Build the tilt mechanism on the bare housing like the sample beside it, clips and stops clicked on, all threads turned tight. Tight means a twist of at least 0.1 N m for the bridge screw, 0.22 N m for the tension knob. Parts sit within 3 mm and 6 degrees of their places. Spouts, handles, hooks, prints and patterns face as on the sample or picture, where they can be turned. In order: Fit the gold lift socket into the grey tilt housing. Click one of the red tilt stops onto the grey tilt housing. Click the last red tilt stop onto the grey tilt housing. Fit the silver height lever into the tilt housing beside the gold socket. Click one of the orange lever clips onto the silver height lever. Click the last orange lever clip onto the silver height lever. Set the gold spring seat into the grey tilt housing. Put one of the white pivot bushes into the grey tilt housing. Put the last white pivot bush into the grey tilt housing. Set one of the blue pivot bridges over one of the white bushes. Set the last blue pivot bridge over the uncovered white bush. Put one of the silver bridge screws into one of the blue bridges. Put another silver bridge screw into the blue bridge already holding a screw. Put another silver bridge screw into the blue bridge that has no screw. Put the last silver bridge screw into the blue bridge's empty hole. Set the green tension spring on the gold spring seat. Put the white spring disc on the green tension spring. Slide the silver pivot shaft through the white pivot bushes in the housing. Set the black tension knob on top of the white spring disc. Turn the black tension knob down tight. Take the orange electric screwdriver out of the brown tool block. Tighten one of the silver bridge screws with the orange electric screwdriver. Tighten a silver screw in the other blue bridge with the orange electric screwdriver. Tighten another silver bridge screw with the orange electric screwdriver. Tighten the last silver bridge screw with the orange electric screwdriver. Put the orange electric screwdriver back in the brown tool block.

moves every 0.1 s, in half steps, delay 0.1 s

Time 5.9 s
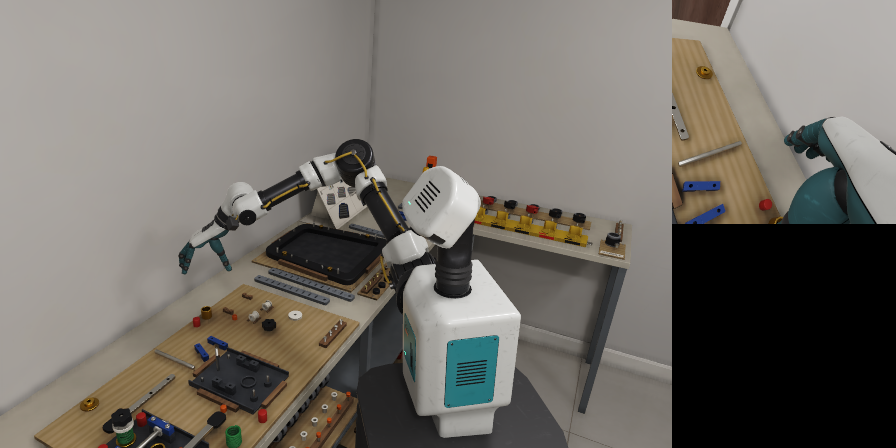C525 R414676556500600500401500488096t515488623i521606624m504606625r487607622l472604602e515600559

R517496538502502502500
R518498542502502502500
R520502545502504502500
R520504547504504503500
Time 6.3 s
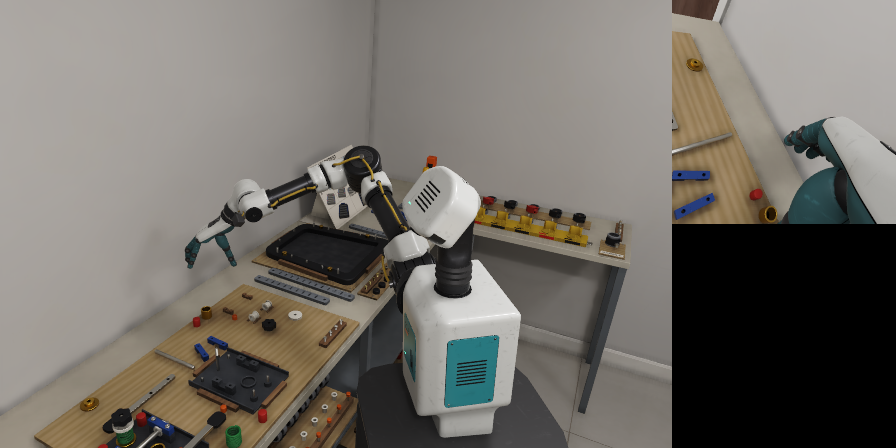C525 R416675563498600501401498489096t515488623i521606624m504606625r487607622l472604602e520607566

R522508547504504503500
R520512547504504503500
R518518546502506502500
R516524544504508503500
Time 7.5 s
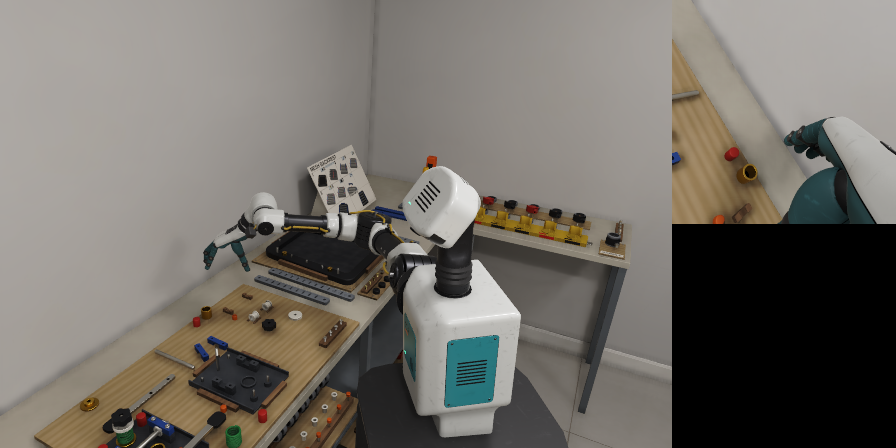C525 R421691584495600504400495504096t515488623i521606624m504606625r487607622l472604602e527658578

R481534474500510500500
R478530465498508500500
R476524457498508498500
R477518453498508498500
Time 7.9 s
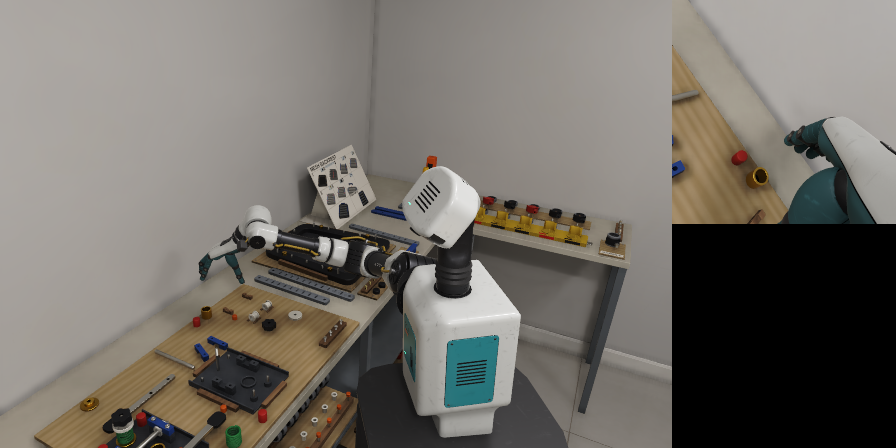C525 R417699580495600504401495510096t515488623i521606624m504606625r487607622l472604602e520676570

R475514448498508498500
R476508446498506498500
R476504446498506498500
R480500447498506498500
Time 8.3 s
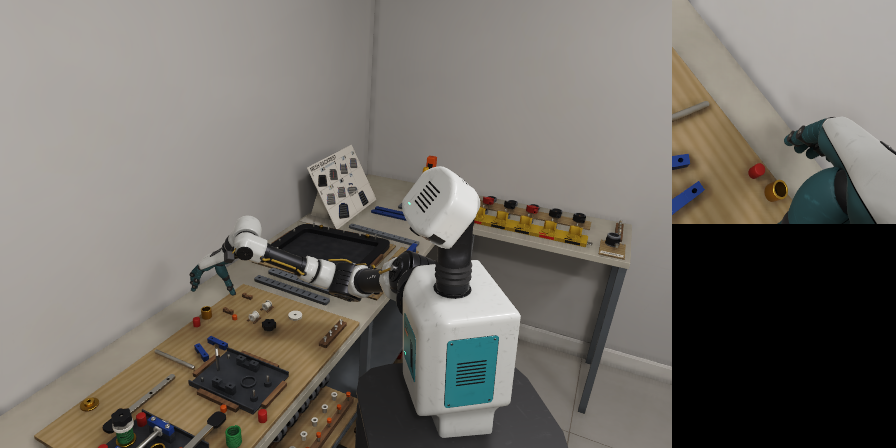C525 R412703571497600502401497515096t515488623i521606624m504606625r487607622l472604602e510688559

R482498448498506498500
R485494452498504498500
R486492457
R489490461498502498500
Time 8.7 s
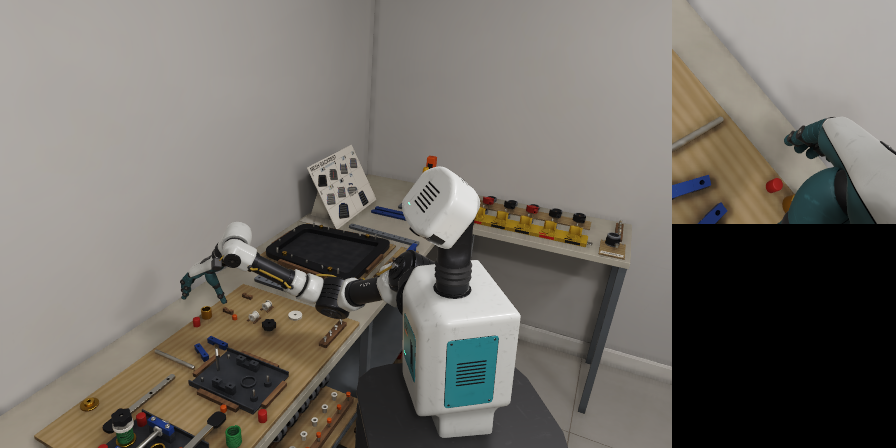C525 R408703561499600501402499519096t515488623i521606624m504606625r487607622l472604602e502694548

R492490468
R495492475498502500500
R497494483
hold
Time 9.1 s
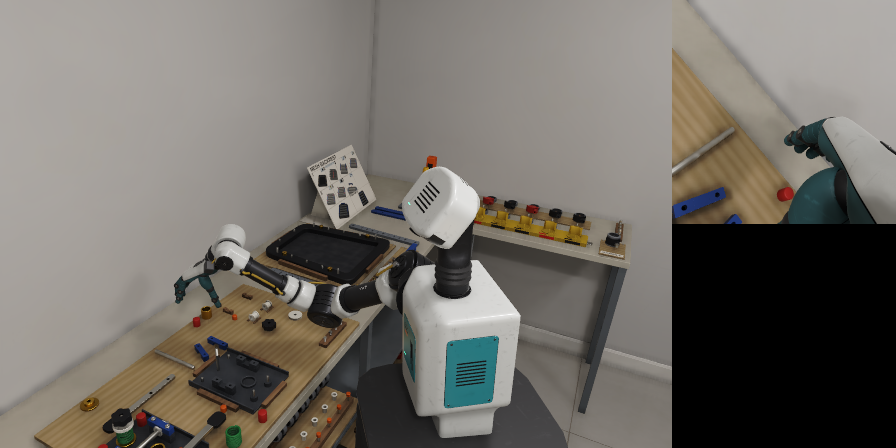C525 R406702555500600500402500520096t515488623i521606624m504606625r487607622l472604602e497695542

hold
hold
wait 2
R505494497
R505492495
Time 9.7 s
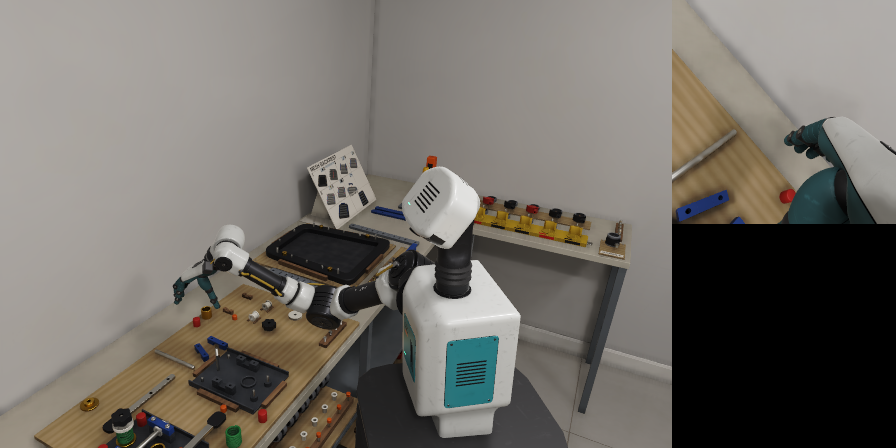C525 R405702554500600500402500520096t515488623i521606624m504606625r487607622l472604602e497696541

hold
hold
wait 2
Ri498500500m500487500r500495501
Ri496500500m500461491r500472499l501485506
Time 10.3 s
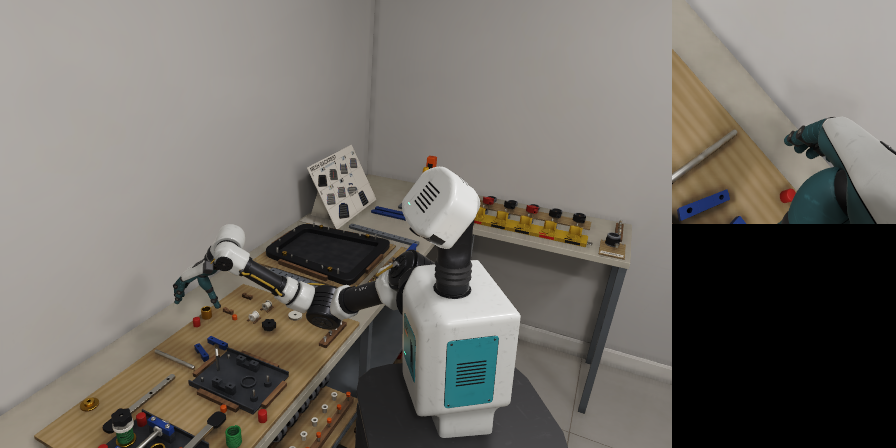C525 R406702553500600500402500520096t515488623i521606624m504606625r487607622l472604602e497696541

Ri495500500m501444468r501440477l505454502
Rm502454454r502441452l507437477
Ri498500500m502477460r505466447l506453454
Rm501494479r503492468l504481457
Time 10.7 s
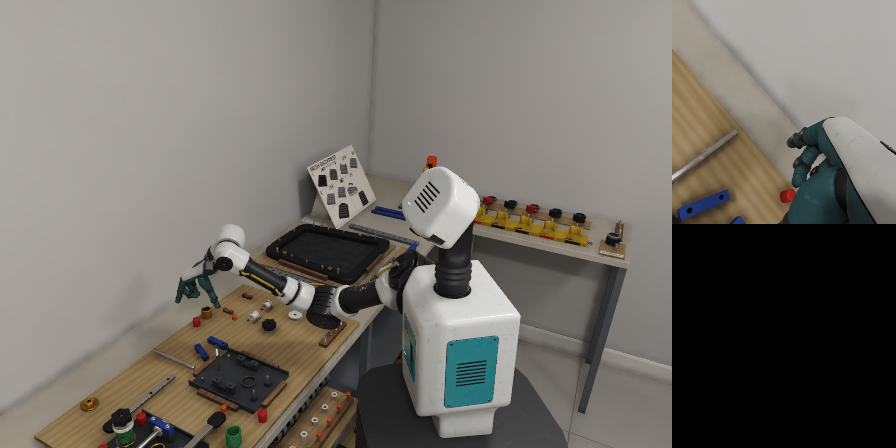C525 R406702553500600500402500520074t515488623i516605624m505550596r488548600l474557603e497696541

Rr500500492l500499479
Rr500500498l501500496
R502498502t500509501i500491501m500500499r499501498l501501498
R500504512500502500500t500512501i500489501
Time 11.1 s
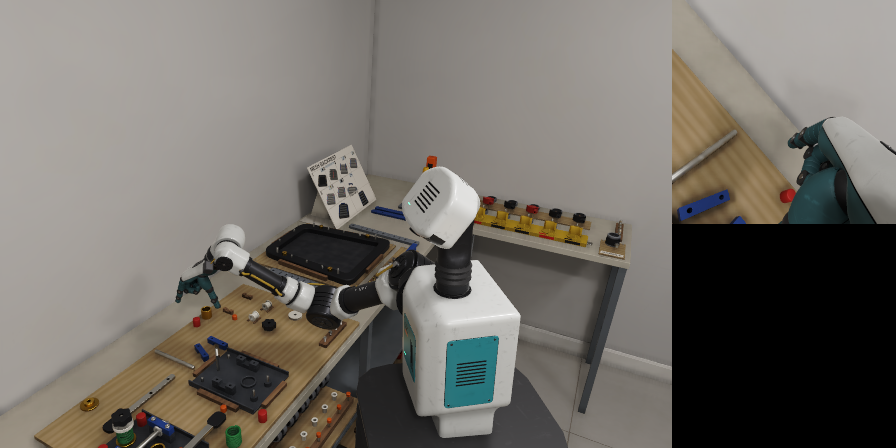C525 R406702553500600500402500520072t515488623i516605624m506544575r490540569l478538562e497696541

R500510522t500513501i500487500l500501498
R498516532500504500500t500510497i499487491
R497520538502504500500t500511490i500486484
R496522540502504500500t501513483i501488484
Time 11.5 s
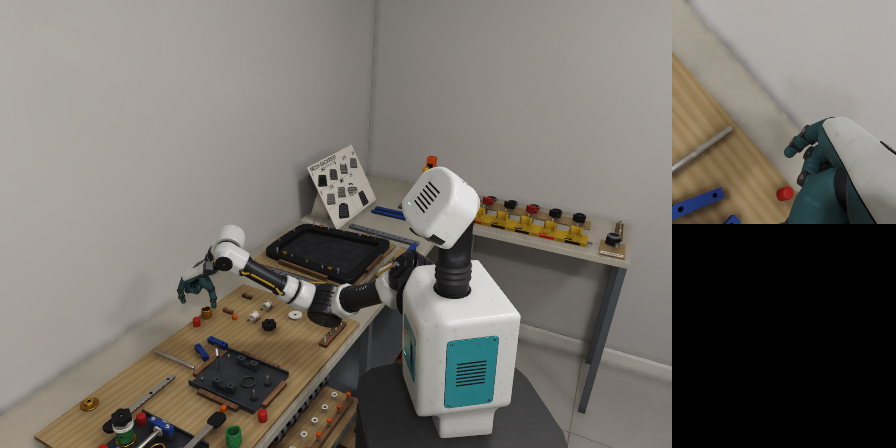C525 R405704557500600500402500521049t515502624i515588623m506544574r490540566l479539560e498695543

R496522542500504500500t500510486i500497493
R496520542500504500500t500504492i501498497
R496520540500504500500t499504500i500496499r500500499l500500499
R496520540502504500500t500500499i500499499
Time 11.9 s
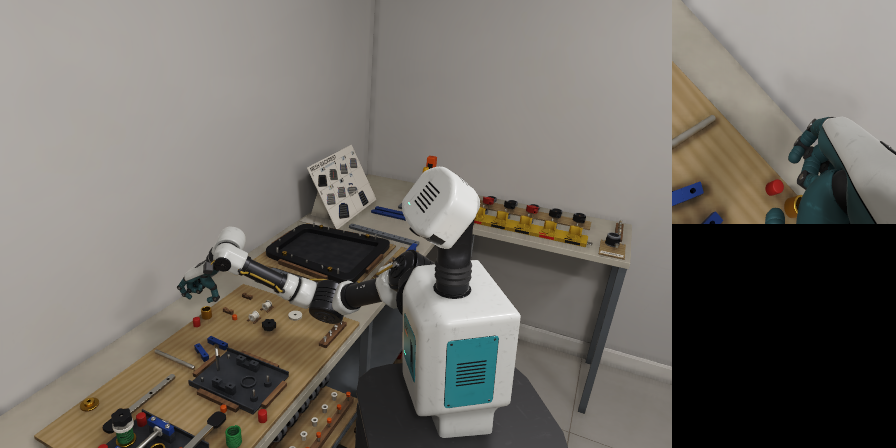C525 R404709566500600500403501524030t516516608i516578609m506544574r490540566l479539560e499694545

R496520542502504502500t501509497i501493497m500500499r500500499
R496520540500504502500t500500498i500501500m500499500r500500501
R498522540500504500500t500499499m500500501r500500501
R497522538500504500500m500500501l500500501
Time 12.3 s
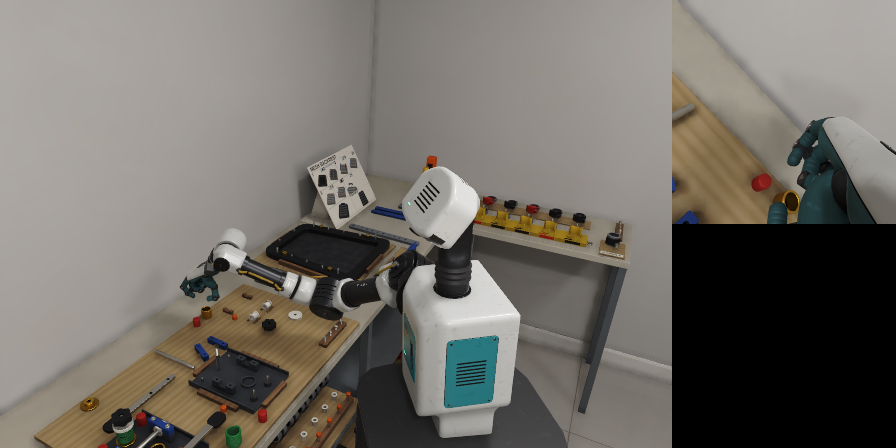C525 R403714574500600500404500527022t516521606i517573606m506544574r490540566l478539559e499692547

R496524540
R497524538502504500500
R497526538502504500500
R498528534l501500500
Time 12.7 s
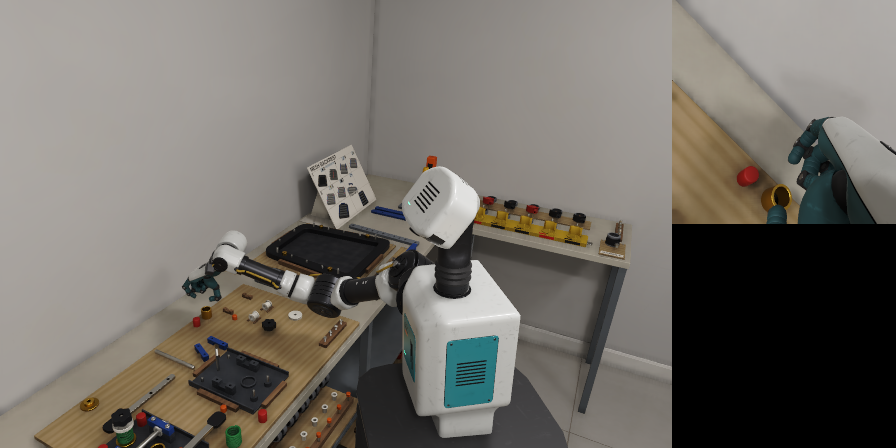C525 R402718581500600500404501528028t516517606i516576608m506544575r490540566l478539560e497690547

R498532532500504500500
R499536528
R500538522
R499536514
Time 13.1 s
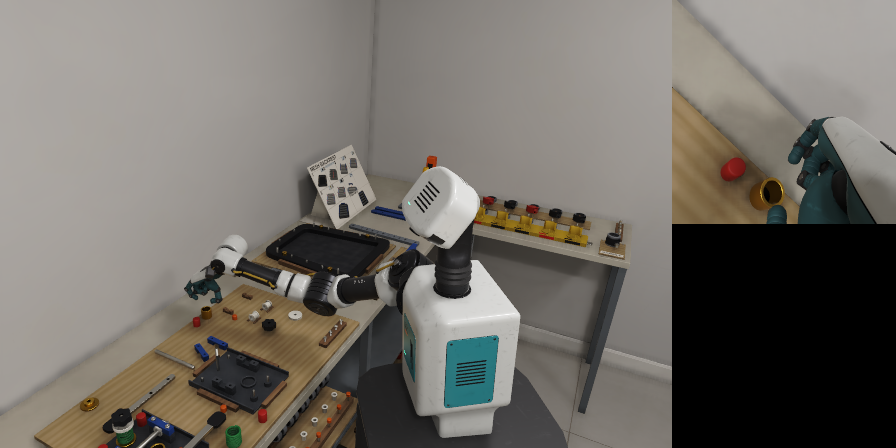C525 R401726589501600500405501531028t516517606i516576608m506544575r490540566l479539560e495688546

R501526506502502502500
R502514500
R504502499
hold
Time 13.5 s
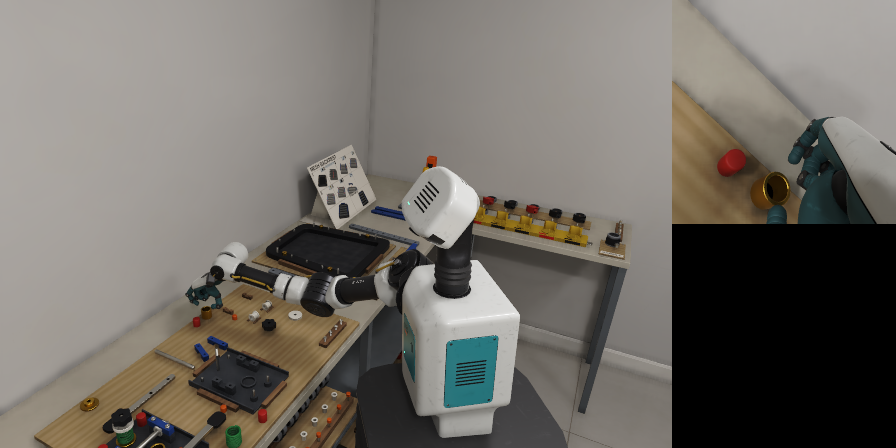C525 R400732591500600500405500532028t516517606i516576608m506544575r490540566l479539560e494688545

hold
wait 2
R505504497t501505500i501495500
R505512497
R505518495i500495500
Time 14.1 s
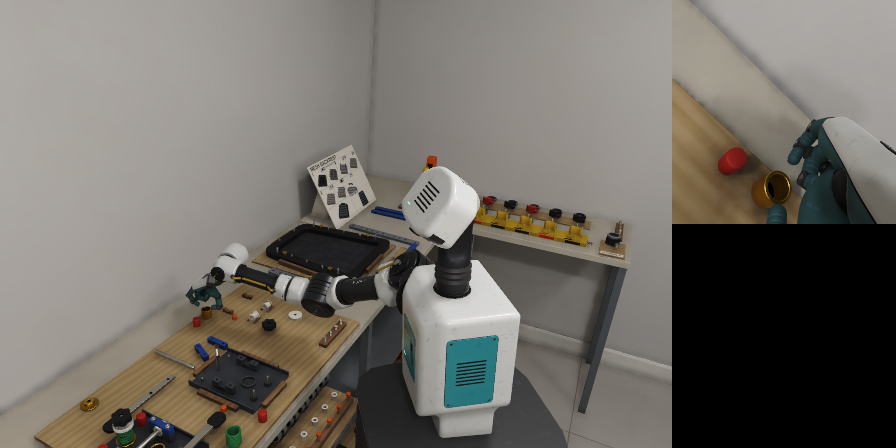C525 R400733591500600500405500532024t516520606i517574608m506544575r490540566l479539560e494689545

R505516497t500502500i500495500
R505510497i500495500
Rt500501500i501495500
Rt500499500i500499500
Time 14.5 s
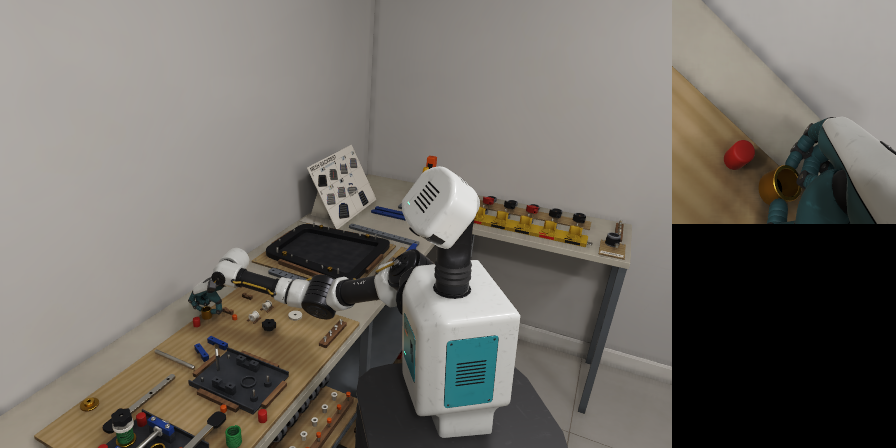C525 R401737591500600500405500532018t517523606i517568608m506544575r490540566l479539560e494690544

R503496496t500502499i500498499m500500499r500500499l500500499
Rt500504499i500496498m500500497r500500497l500500497
Rt500506498i501495497
Ri501495498m500500497r500500497l501500497
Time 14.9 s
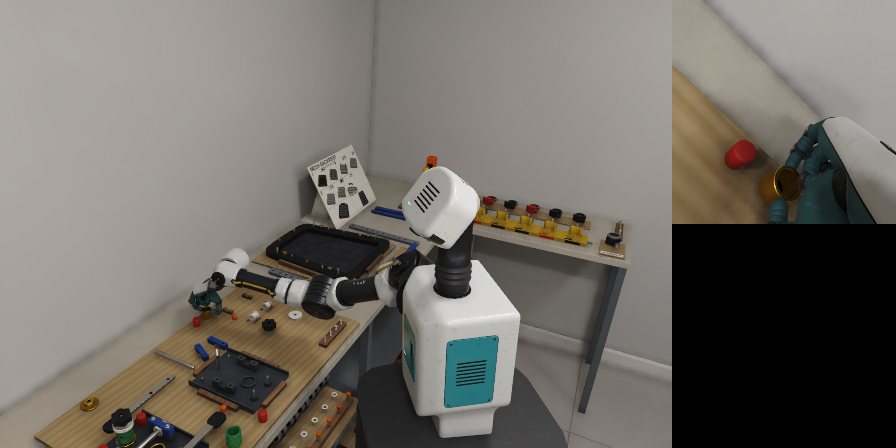C525 R401737591500600500405500532017t517524606i517567607m506544573r490540565l479539558e494690544

R503494496t501506498i501493498m500500497r500500497l501501498
R505484495t501505499m500500497r500500497l501501498
R508472489m500500497r500500497l500500498
R520460471500502500500t500505498m500500497r500500497l500500498
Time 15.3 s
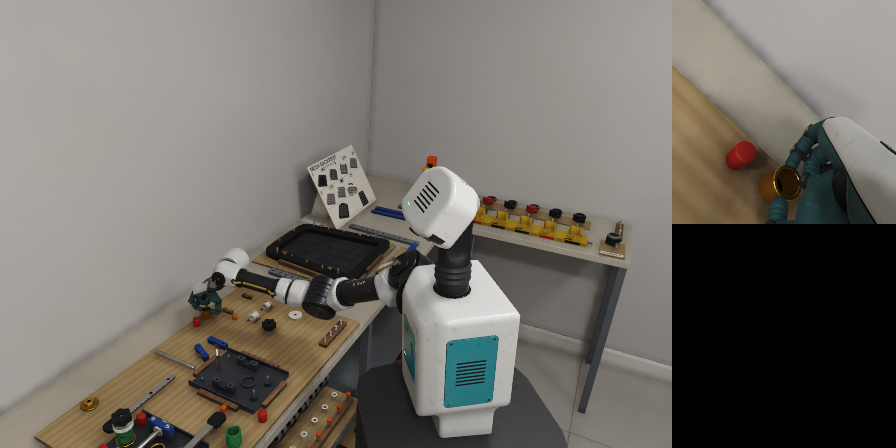C525 R401736590500600500405500532016t517525607i517567608m506544569r490540561l479540555e494690544

R535458448
R550464422500504500500m500500497r500501497l500501498
R559474405500506500500
R563484396498508500500m500500497l500501498
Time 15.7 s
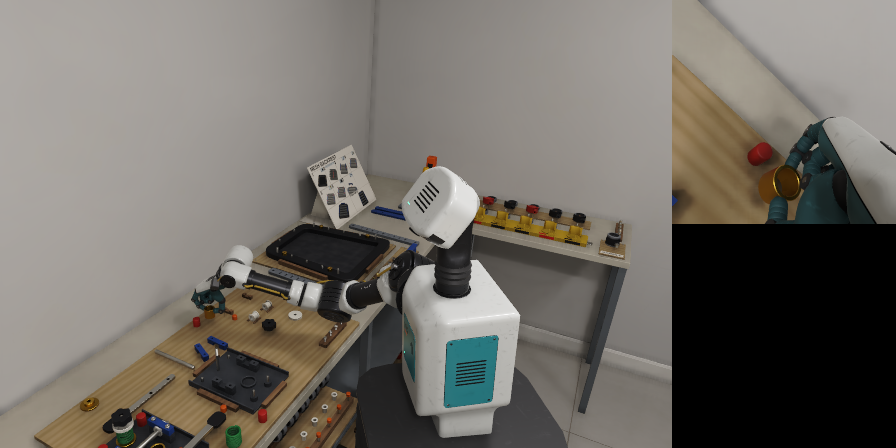C525 R407729580500600501406499534016t517525607i517567608m506544566r490541558l478541553e504696548

R565488392498508500500
R563490394498506498500m500501498r500501499l500501499
R563492394498506498500
R563490394498506500500
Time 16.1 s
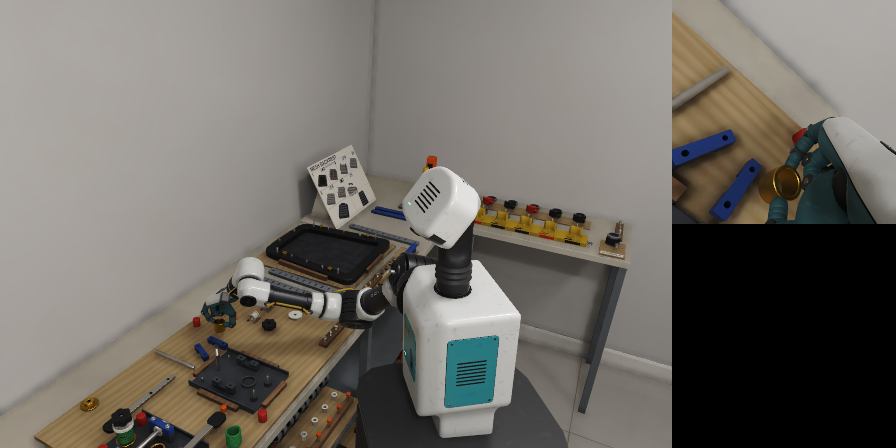C525 R419727560500600500408500538016t517525607i517567608m506544563r490541557l478542551e518703550

R564490392500506500500r499501499
R563490394500506500500
R563490394498508498500
R564492392498508498500
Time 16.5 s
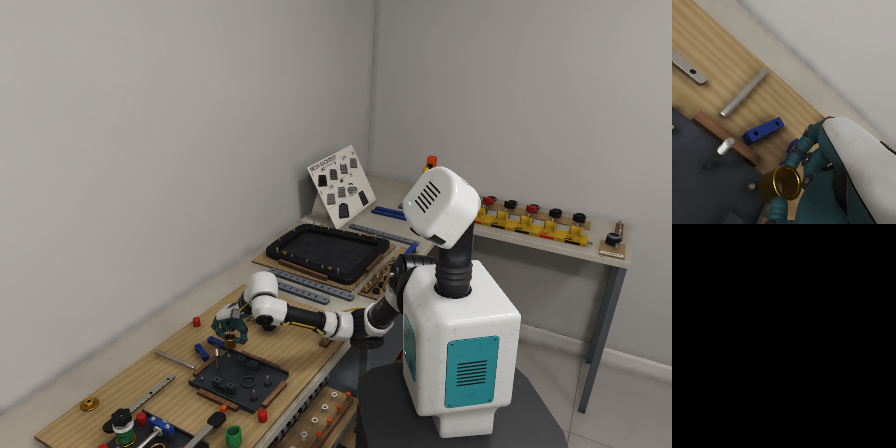C525 R431726540499600501409499542016t517525607i517567608m506545563r490542556l478542551e524713541

R561494394500506498500
R558506401500506498500
R552518412500506498500
R536528438
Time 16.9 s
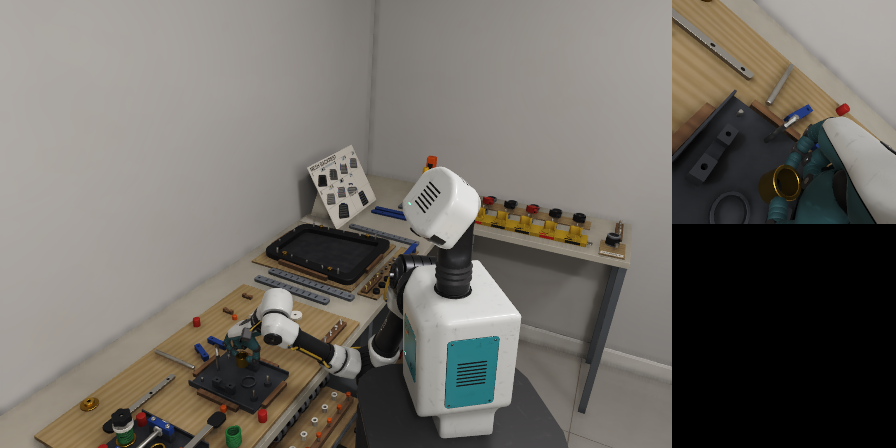C525 R442727521500600500412500547016t517525607i517567608m506545563r490542556l478542551e527725515

R521528465
R509520487
R503508496
hold
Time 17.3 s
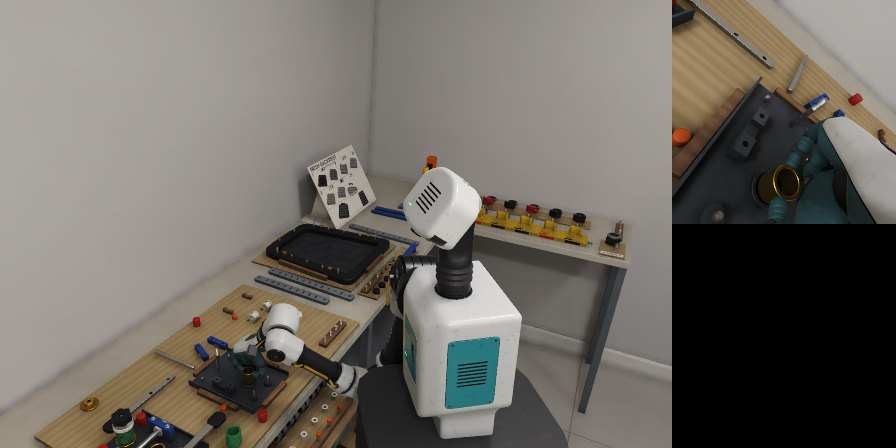C525 R446732515500600500412500547016t517525607i517567608m506545563r490542556l478542551e533728500

hold
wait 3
R500496498
R498498498
hold
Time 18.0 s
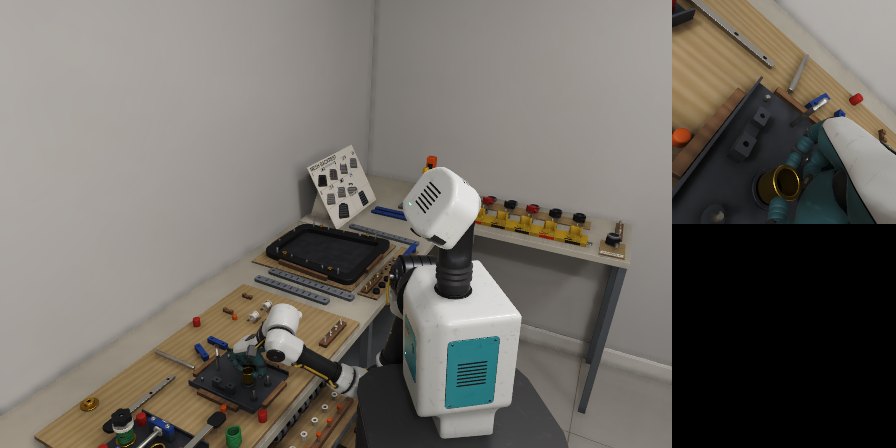C525 R446732515500600500412500547016t517525607i517567608m506545563r490542556l478542551e533728500

hold
hold
R502500500
R504502501
R504506501
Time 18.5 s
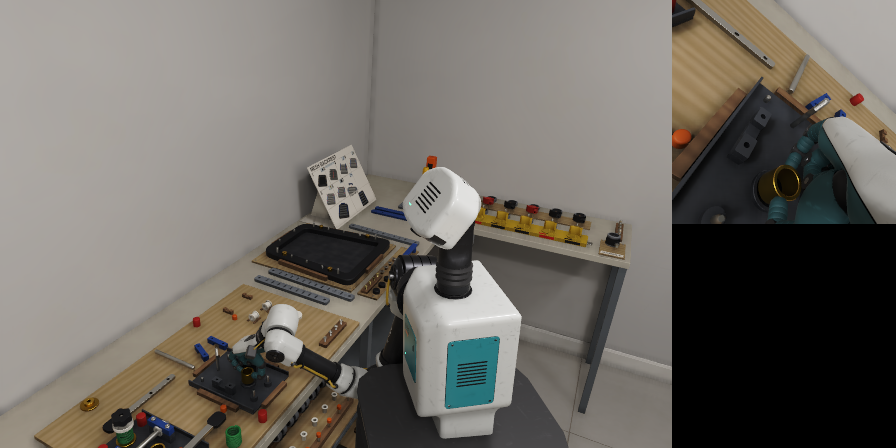C525 R446732515500600500412500547016t517525607i517567608m506545563r490542556l478542551e533728500

R502506498500500502500
hold
hold
hold
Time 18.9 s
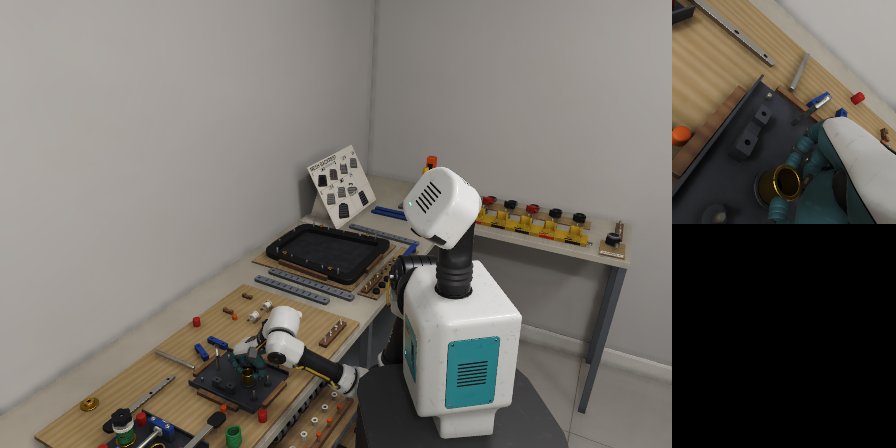C525 R446733515500600500412500547016t517525607i517567608m506545563r490542556l478542551e535728500

Rt500503499i501496499
Rt500501500i500499500
Rt500498500i500502500
Rt499495501i499504500
Rt500496500
Rt500498500
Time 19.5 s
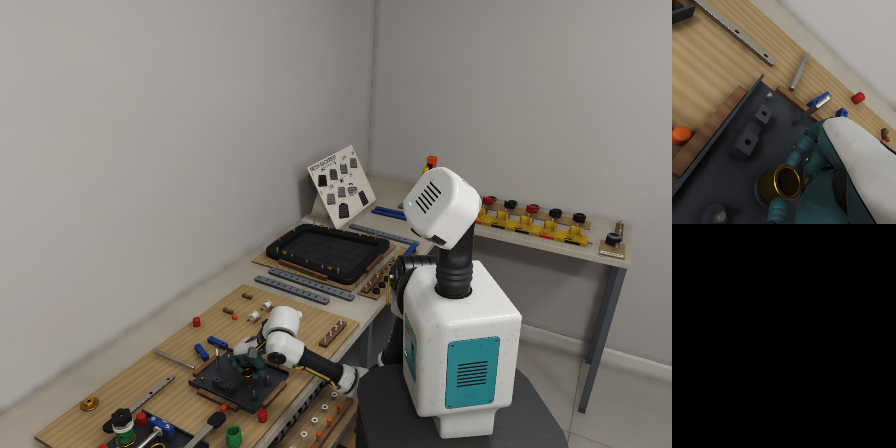C525 R446734515500600500412500547019t517523607i517570608m506545563r490542556l478542551e535728500

Rt500501499m500499505r500498503l500500502
Rm500499506r500498506l501498505
R502492498m500500507r500499505l501497505
R502484498m500500506r500500503l501498505
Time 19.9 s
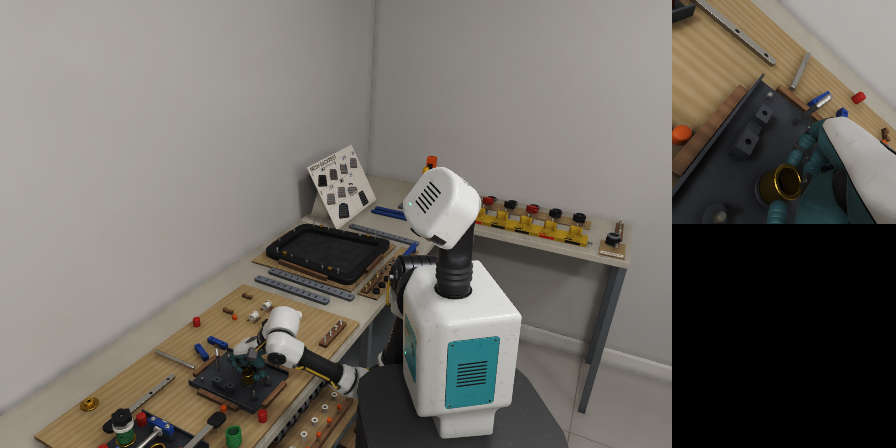C525 R446734515500600500412500547022t517521607i517572608m506544565r490541557l478542552e535728500

R500478500m500500505r500500502l500500503
R500476500r500500502l500500502
R500480498m500500502r500500502l500500502
R500486498r500500502
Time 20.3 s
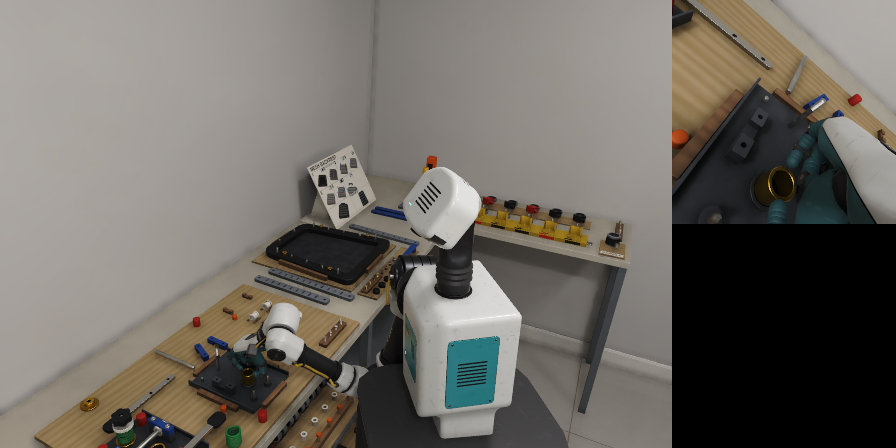C525 R446731515500600500412500547021t517522606i517572608m506544573r490540563l478540558e533728501

Rr500500502
Rr500500502
hold
Rt501506500i501494500
Rt501508500i501497499
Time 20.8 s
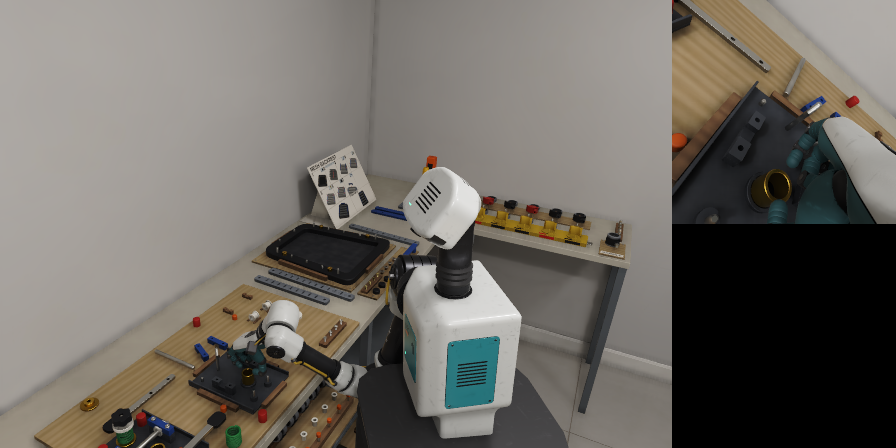C525 R446730515500600500412500547021t517522606i517572608m506544574r490540566l478539559e532727501

Rt501512497i502489495m500500498r500500498l501500498
Rt500506500i500495500m500500501r501500500l501500500
Rt500498500m500500501r500500501
Rt500497502i500499503m500500501
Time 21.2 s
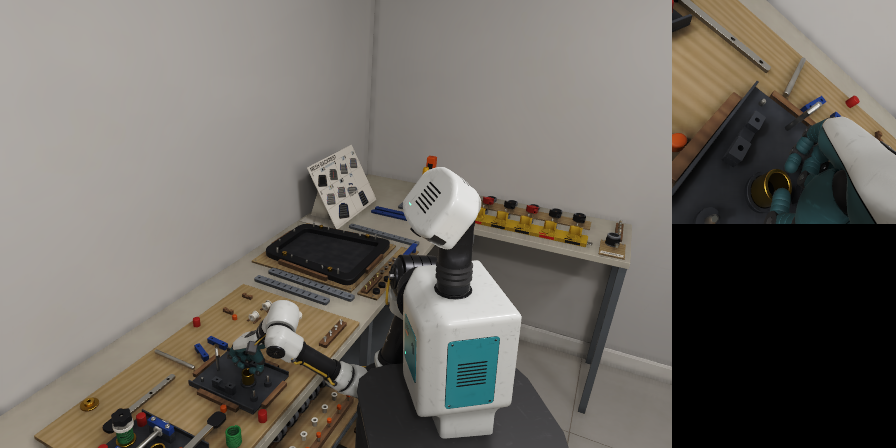C525 R446730515500600500412500547006t518533605i518563605m506544573r490540565l479539558e532727501

Rt500499501
Rt500503501i500498500
Rt501508496i502491495m500500499r500500499l500500499
Rt501517491i503483490m500500497r500500497l500500497
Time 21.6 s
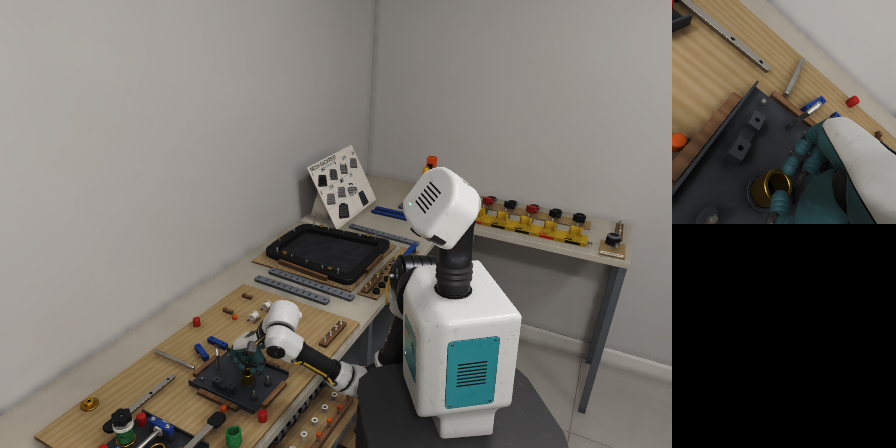C525 R446730515500600500412500547007t518531607i518562608m506543574r490540566l479539559e532727501

Rt499500500i500501500m500500501r501500500l500499500
R503506496t499495503i498508504m500500501r500500501l500500501
R503514496i498509505m500500502
R505522497i499503502l500500501
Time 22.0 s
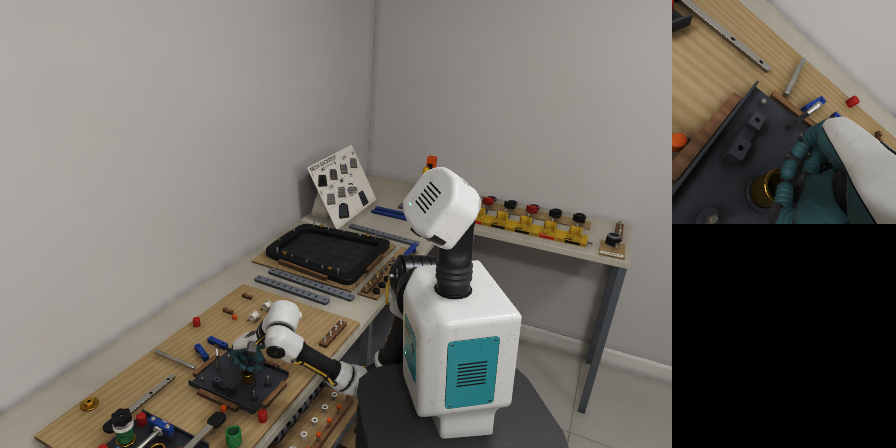C525 R446730515500600500412500547000t517536605i519558606m506543574r490540565l479539559e532727501

R504524499t500498501i499502501
R504532499
R504538499i499502502
R504540499i499503503
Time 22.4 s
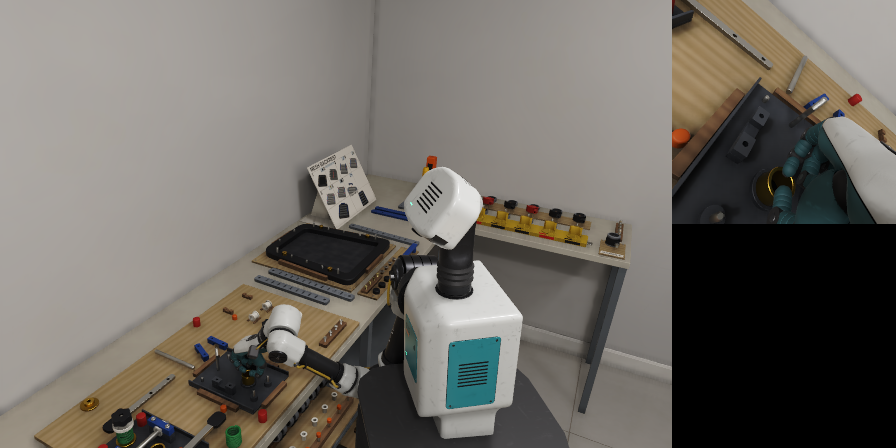C525 R446733515498600500412498548002t517534605i519560606m506543574r490540566l478539560e535728501

R506546499
R504546499t501503501i500498501m500500498r500500499l500500499
R504546499t501507499i501493499m500500497r500500497l501500497
Rt502512497i502488497m500500497
